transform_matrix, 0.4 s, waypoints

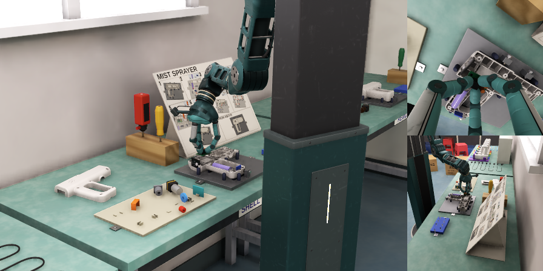R 412 -10 86, 0 0 -100, 34 -94 0, 11, tips 0 -12 151, 12 7 152, -13 8 152. Base. Camera -1048 878 674, 81 -50 -30, -52 -85 0
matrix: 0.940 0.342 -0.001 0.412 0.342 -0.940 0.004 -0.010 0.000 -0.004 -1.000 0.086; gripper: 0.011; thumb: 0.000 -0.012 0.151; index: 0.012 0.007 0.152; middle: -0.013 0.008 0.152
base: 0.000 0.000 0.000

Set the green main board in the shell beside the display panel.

matrix: 0.940 0.342 0.000 0.425 0.342 -0.940 -0.004 -0.029 -0.001 0.004 -1.000 0.065; gripper: 0.000; thumb: 0.000 -0.004 0.147; index: 0.000 0.000 0.144; middle: -0.001 0.000 0.144
